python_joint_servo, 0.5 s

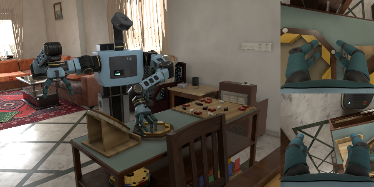R joints 130 98 -104 113 -85 116 106, 337 -465 1061, 0 0 -100, 0 100 0, 112, tips 19 -66 131, 19 66 131, -19 66 131, -19 -66 131. L joints 81 -5 -102 67 -133 68 12, 590 -91 868, 62 -1 -78, 21 -96 18, 44, tips 19 30 131, 19 -29 131, -19 -28 130, -19 29 131. Torso joints 673. Base. Camera 1610 -652 1342, -87 44 -24, 46 89 -4
right.servo_j([2.271, 1.714, -1.816, 1.965, -1.482, 2.021, 1.854])
right.gripper.move(0.112)
right.move_thumb(0.019, -0.066, 0.131)
right.move_index(0.019, 0.066, 0.131)
right.move_middle(-0.019, 0.066, 0.131)
right.move_ring(-0.019, -0.066, 0.131)
left.servo_j([1.421, -0.079, -1.778, 1.167, -2.326, 1.187, 0.202])
left.gripper.move(0.044)
left.move_thumb(0.019, 0.030, 0.131)
left.move_index(0.019, -0.029, 0.131)
left.move_middle(-0.019, -0.028, 0.130)
left.move_ring(-0.019, 0.029, 0.131)
torso.move(0.673)
base.move(0.000, 0.000, 0.000)

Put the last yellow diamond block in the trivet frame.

right.servo_j([2.271, 1.714, -1.816, 1.963, -1.482, 2.021, 1.853])
left.servo_j([1.418, -0.118, -1.772, 1.115, -2.318, 1.184, 0.186])
left.move_index(0.019, -0.030, 0.131)
left.move_middle(-0.019, -0.035, 0.131)
left.move_ring(-0.019, 0.030, 0.131)
